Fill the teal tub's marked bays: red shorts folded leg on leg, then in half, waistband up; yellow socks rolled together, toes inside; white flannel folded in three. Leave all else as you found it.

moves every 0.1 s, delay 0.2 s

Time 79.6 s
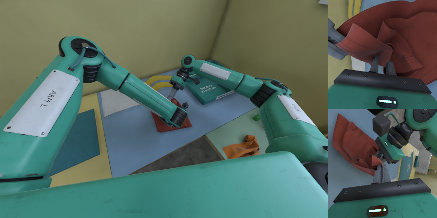C552 R508615353453568444456427448004e608580327 L498637350469570564531571437020e442542325 E492552

L499501500500500500495
hold
L499500498
hold
hold
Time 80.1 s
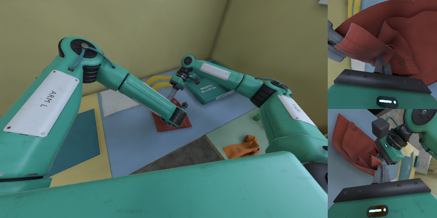C552 R508615353453568444456427447004e608581327 L497638351469571564531571437003e442542325 E492552

L499500499500500500490
hold
hold
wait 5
R501500498499502500500 L499498498500501500500
R503502497499505499500 L498498496500502500500
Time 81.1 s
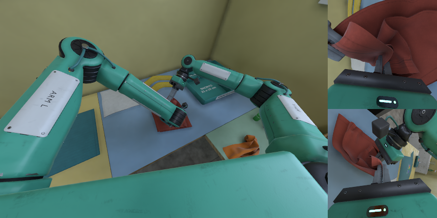C552 R508615353452568444456427447004e608581327 L497638350469571564531571437003e442542326 E492552

R505503495500507499500 L497497493500504500500
R506504494500509500500 L496497491500505500500
R506505494500510500500 L495497491500505500500
R506506494500511500500e518500488 L496497491500505500500
R506507494500511500500 L496497491500506500500
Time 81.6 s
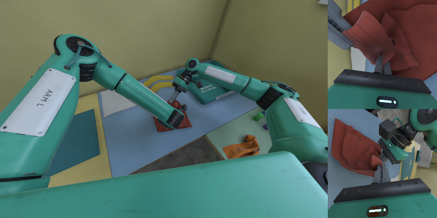C552 R511617351446568450450427454004e614581324 L496637348473571566527571435003e440540325 E492552

R506506494500510500500 L496497491500506500500
R506506494500510500500 L497498491500505500500
R505507494500511500500 L497498492500505500500
R505507493500511500500 L497499492500506500500
R505507493500510500500 L498499492500506500500
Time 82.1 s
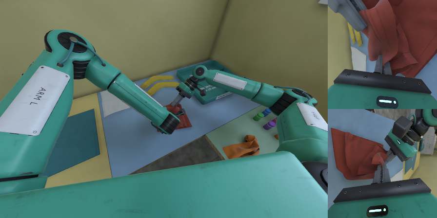C552 R514621349437568462441427465004e624582316 L495636343480571568520571432003e437538325 E492552

R506507492500510500500 L498499491500507500500
R506507492500510500500 L498500490500508500500
R506508492500510500500 L498500490500509500500e496495499
R506508492500511500500 L498500491500509500500e498494498
R506508492500511500500 L498500491500509500500e497496498
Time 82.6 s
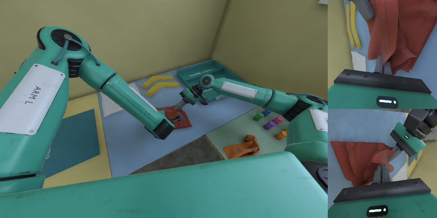C552 R518626345431568475436427477004e632582308 L493637339490571570511571430003e434536325 E492552

R505509492500510500500 L498501491500508500500
R504509492500510500500 L499501491500508500500
R504510492500510500500 L499501491500509500500
R504511493500510500500 L499501491500509500500
R503512494500510500500 L499502491500509500500
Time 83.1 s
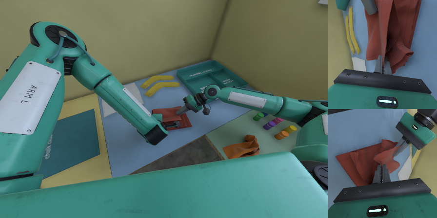C552 R521632341427568491432427492004e640581299 L493637334503571571498571429003e431534324 E492552

R502513495500509500500 L499503492500509501500
R501512496500507499500e503500496 L499504493500509500500
R501510496500505499500e501500498 L499503494500507500500
R501507498500504500500e501500498 L498502495500504500500
R501504499 L499501497500502500500
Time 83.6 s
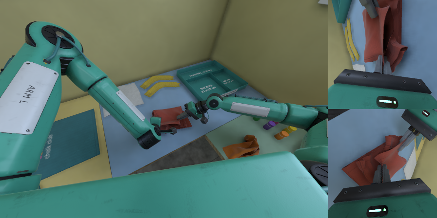C552 R522638339427568501432427502004e642582295 L493639331513571570487571431003e429534324 E492552

hold
L498499499
R501499500501500499500
hold
hold
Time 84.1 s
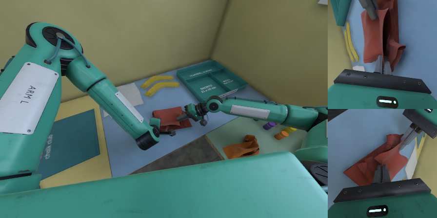C552 R522640338427568503432426504004e643582295 L493640330515571569485571431003e429534324 E492552

R499498500500501499505
R498497500501501499514
R497496500501500499500
R496495500500500499504
R496496500
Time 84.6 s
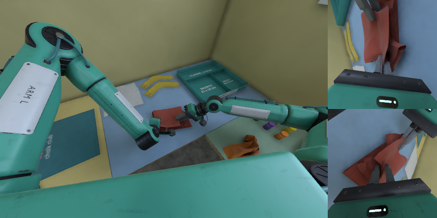C552 R522639338427568504432427504018e643582295 L493640330515571569485571431003e429534324 E492552

R498497499
R503495499
R508493499
R513492496500499500500
R515491491500498500506
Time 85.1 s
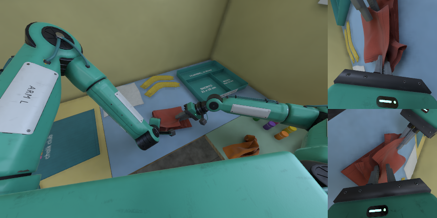C552 R523637338428569504431428504022e643580294 L493640330515571569485571431003e429534324 E492552

R515493485500498500500
R513495480500497500510
R511497478500496500500
R508498478500496500505
R497499483500496500500
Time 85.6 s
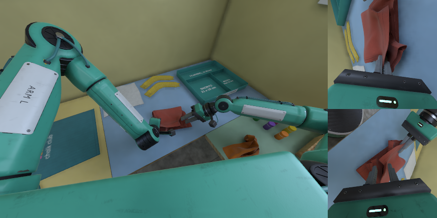C552 R530634330427569501431427501032e649576286 L493640330515571569485571431003e429534324 E492552

R484500488500496500500
R478502490500497500500
R477503491500498500503
R479502491e488508517
R482502492500499500500
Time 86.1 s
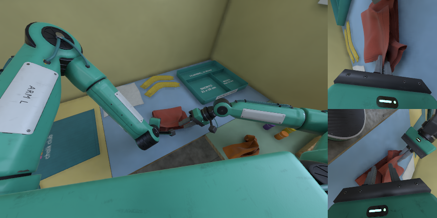C552 R525635324427569497432427497040e648578287 L493640330515571569485571431003e429534324 E492552

R486501495
R489501496500499500500
R494500497
hold
R499499499
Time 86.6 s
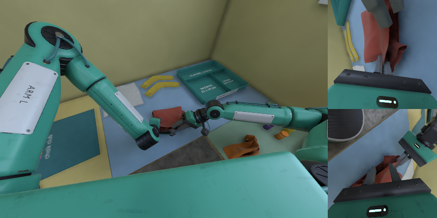C552 R517636322427568495432427496040e643581294 L493639330515571569485571431003e429534324 E492552

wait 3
R498499499
R496499497500501500500
R495500497
R495500497501501500500
R494500497501502500500
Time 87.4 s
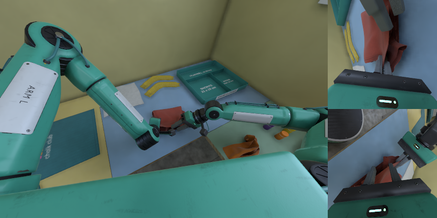C552 R515636321427568496432427496040e642582295 L493639330515571569485571431003e429534324 E492552

R494500496
R494500496500501500500
R494500497500502500500
R494500497
R495500497500501500500
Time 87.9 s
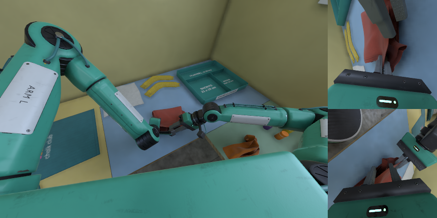C552 R512636320427568498432427498040e641584296 L493639330515571569485571431003e429534324 E492552

R495501497500502500500
R494501497500502500503
R494501497
R495501497500501499496
R495502498500502499500
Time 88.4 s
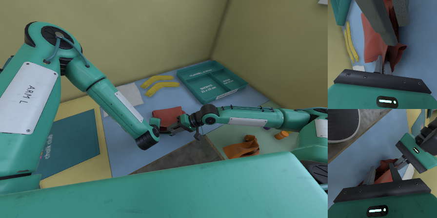C552 R510637319427568500432427500043e639586298 L493639330515571569485571431003e429534324 E492552

R494501498500502500500
R494501497
R495502497501501500500
R495502498
R495502498500501500500
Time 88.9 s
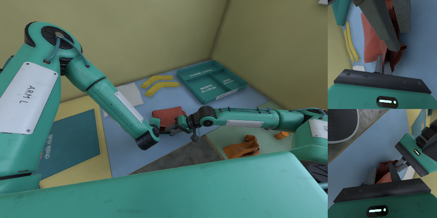C552 R507639318427569502431427502039e637589299 L493639330515571569485571431003e429534324 E492552

R495502498
R495503499
R495503499
R495503499
R496503500e497501504
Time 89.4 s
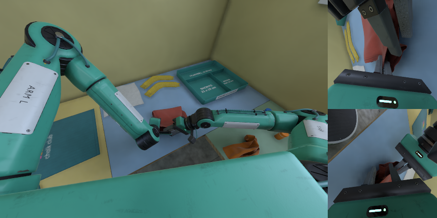C552 R505640318427569503431427502039e635592300 L493639330515571569485571431003e429534324 E492552

R496503500500500500503e497500504
R495502500
R495501499500500500490
R495500499
R494500499501500500491
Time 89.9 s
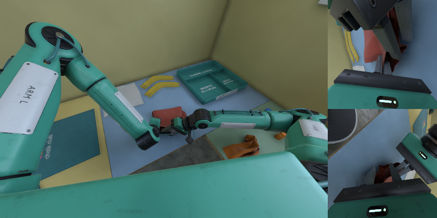C552 R503642318427569502432427503039e633593302 L493640330515571569485571431003e429534324 E492552

R494501499
R495501499500500500497
R496500499
hold
hold
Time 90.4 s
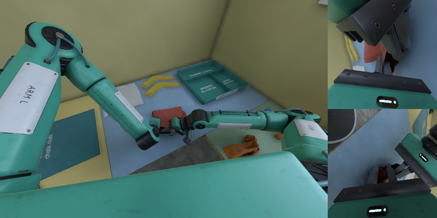C552 R500643318427568503432427502027e631595303 L493640330515571569485571431003e429534324 E492552

R497499499500501500500
R495500500500501500496
R494501500
R495501500500500500494
R496500500
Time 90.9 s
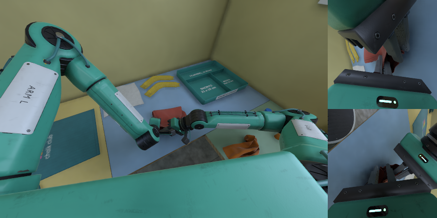C552 R499643318427568503432427503023e630596304 L493640330515571569485571431003e429534324 E492552

R497500499500500500493
R498501499
R500501499500500500495
R501501499500500500495
hold
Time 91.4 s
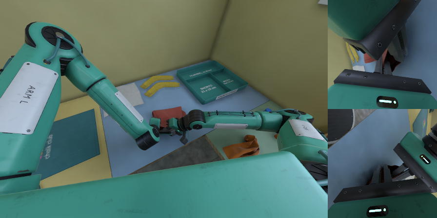C552 R498644319427568503432427503005e629597304 L493640330515571569485571431003e429534324 E492552

hold
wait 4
R501499498500500499500 L499498500500500500514
L499496501500500501515
R501497499 L499495502
R501496499500499500500 L500496501
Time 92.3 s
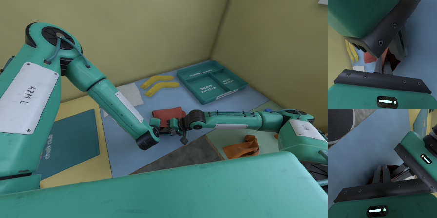C552 R498644318427568503432427503005e629597304 L493640330515571569486571431013e429534324 E492552

R503497500 L500498500500499500500
R505498501500498500500 L500500499500498500500
R507498502500497500500 L500500498500497500500
R508497502500497500500 L499500498501497500500
R509497502500497499500 L499501498501497500500
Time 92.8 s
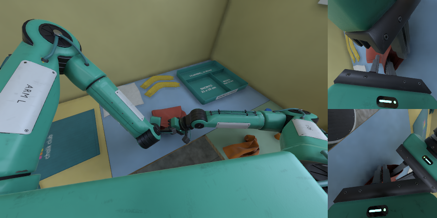C552 R500643319427568502432427502005e631595304 L493638331513571569486571431018e429533324 E492552

R509498502500496499500 L499501497500497500500e504502501
R510498503500496500500 L500501497500496499500e505502501
R510497503500496500500 L500501497500496499500
R509498502500497500500e505490499 L499501497500497500500
R509498502500497500500 L498501498500497501500
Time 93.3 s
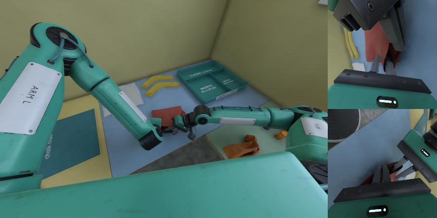C552 R506642321427568496432427497005e635589302 L494639330509570571492571430018e432535325 E492552

R508497502500497500500 L499500498500497500500
R506498501500498499500 L500500498500498500500
R503499501501499499500
hold
R501499500
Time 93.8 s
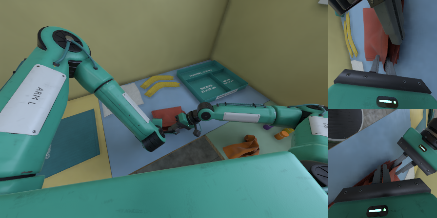C552 R509641322427568492432427493005e637586301 L494640330505571571495571430018e434536325 E492552

hold
L498499499500500500506
R502499500 L499499500500499501500
R503499501500501499500 L500499500500499501510
L502497501
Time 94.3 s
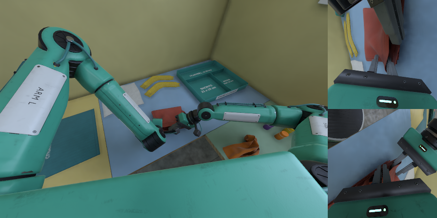C552 R510641322427568492432427493005e637586301 L494640330505570571495571430024e433536325 E492552

R501499500500501500500 L502496501500500501503
L500497498
L499498493
L499499487
L498499484
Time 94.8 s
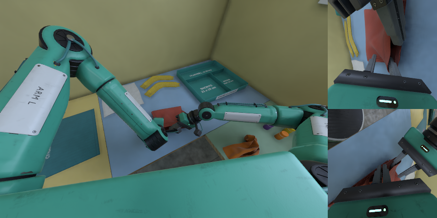C552 R510641322427568493432427494005e637585301 L495639329504570571495571430036e435536325 E492552

R502499500 L497499481
R503499501 L497498479e507502501
R505500501500497499500 L498496477e508500501
R507500503501495499500 L497493476e505499501
R507500503501497500500 L497487479e504495499
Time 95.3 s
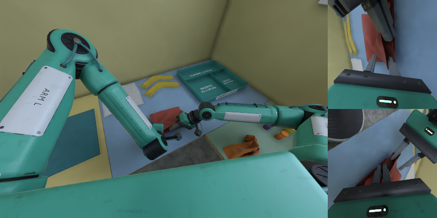C552 R511642322427568491432427493005e638585300 L495638321504570571495571430036e437538325 E492552

R507500502 L498483482e502490499
R506500501 L499479485e499487498
R504500501 L499478489500500500500e497484497
R502500501 L499481492
R500501500 L499485495
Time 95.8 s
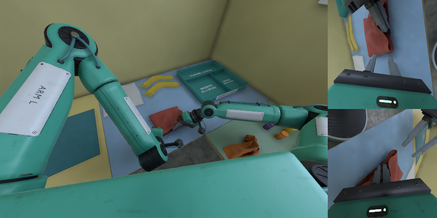C552 R515642324428569489432427490005e639584299 L494629312504570571495571430036e440535325 E492552

L499491497
R499499499
hold
hold
R500500500
R501500501500499501515
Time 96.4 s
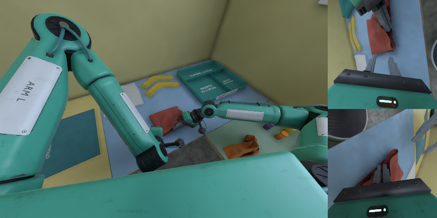C552 R515642324428569489432427490005e639584298 L494624310504571571495571430036e439530323 E492552

R499498500500499501507
R496496499500500500500
R495495498
R496496498500500500510 L499499499
R501496499
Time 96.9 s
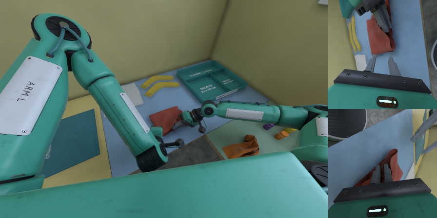C552 R515642325428568488433427490012e639584299 L494624310504571571495571430036e439530323 E492552

R506496499
R511497499
R514496499500500500504
R515491499 L497497498498500500500
R515486499501500499506 L494495496496500499500
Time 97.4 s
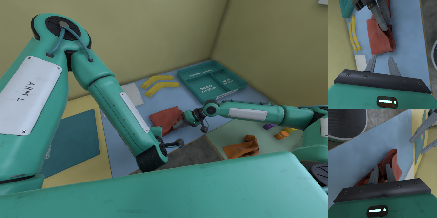C552 R518640324427568488433427490026e641583297 L494624310504571571495571430036e439530323 E492552

R515482501502497498500 L491492495495499499500
R516480503504493496503 L489491494493499499504
R514482506507490495500 L488491495492499499500
R510485508509487494503 L487490495493498499500
R507487509509486493500 L488491496493498500500
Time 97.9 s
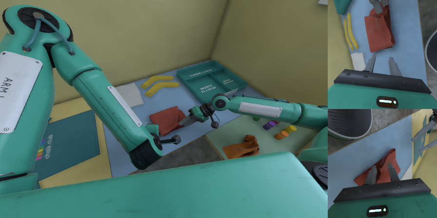C552 R528631326432572487431431479035e646576291 L489620308504578562497563422040e427525322 E492552

R506488510509488493500 L492495497495499500500
R503492506505493496500
L499499499
L500499499500500500503
hold
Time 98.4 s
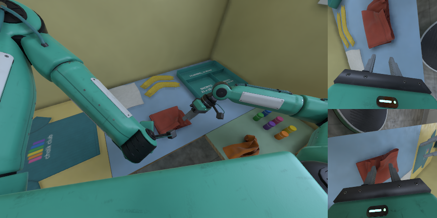C552 R531626330441579484430441460038e645574295 L486618307503582557498557418040e420522319 E492552

hold
L499499499500500500495
hold
hold
hold
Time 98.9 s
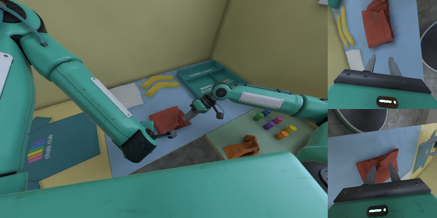C552 R531626330441579484430440460038e645574295 L486618307503582557498557418038e420522319 E492552

hold
hold
hold
R499500499
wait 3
B503498504
B511494517
B522489534
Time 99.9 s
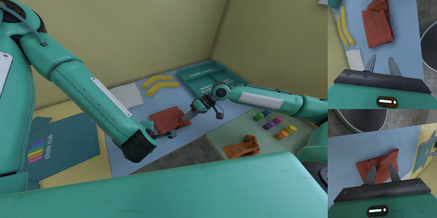C552 R531626330441579484430440460038e644574295 L486618307503582557498557418038e420522319 E492552

B532484548
B539480558
R499499500 B541479563
B540480561
B536483554
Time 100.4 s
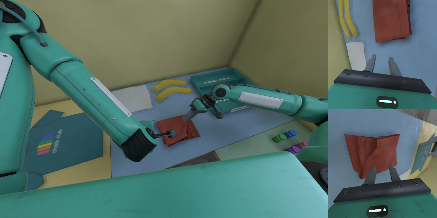C552 R530627330441579484431440460038e644574295 L486618307503583556498556417038e419522319 E492552

B528486543
B517491527
R500498497501500500500
hold
hold
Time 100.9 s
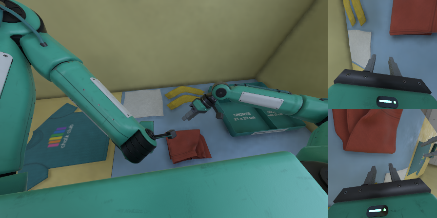C552 R530626329441579484430441460038e644574294 L486618306503583556498556417038e420522318 E492552

R499500500
hold
hold
hold
R499499498502497498504 L496498500499501500500
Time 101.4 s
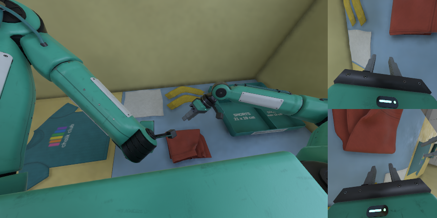C552 R530626330441579484430441460038e644574295 L486618307503582557498557418038e420522319 E492552

R499499497503494496503 L493498503497501500505
R498500496504491494500 L489498506495501500500
R497500495506488493500 L487498508493502501500
R497500495507487492500 L486497509493502501500
R498500495506487491503 L486496508493502501500
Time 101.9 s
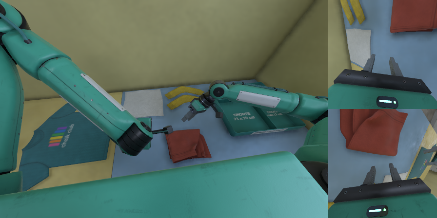C552 R530627329450585482432449447041e641574300 L482617310504586550496550414043e409520316 E492552

R498501495506487491500 L486496507493503501500
R498502495506487492500 L486497508493503501500
R498502494506487492500 L486497509493502501500
R498501495507487492504 L486497508493502501504
R498502495507487492500 L486496508493502501500e482494486
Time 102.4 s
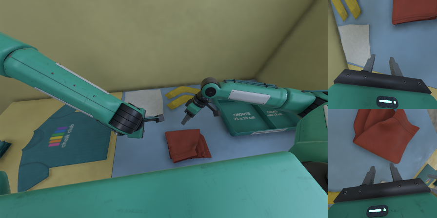C552 R529628327467593482440465428044e636574307 L475616315504592539491539408043e397517310 E492552

R498502495506487492500 L486497508492502501500e484494487
R498502495506487492500 L487497509493503501500
R497503495506487492504 L486497509493503501500
R497503495504486494500 L486497508493502501500
R498503495502485496500e489497510 L486497508493502501500
